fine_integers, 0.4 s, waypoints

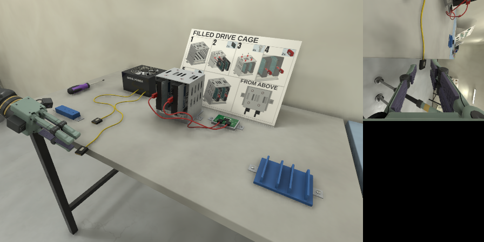R 494 119 25, 16 -86 -49, 3 -49 87, 33. Base. Camera 202 -330 368, 80 32 -51, 40 -92 4
49400,11930,2502,20826,1321,1430,3259,0,0,0

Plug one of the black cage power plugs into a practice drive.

50178,9529,843,20913,922,973,2443,4,2,-1
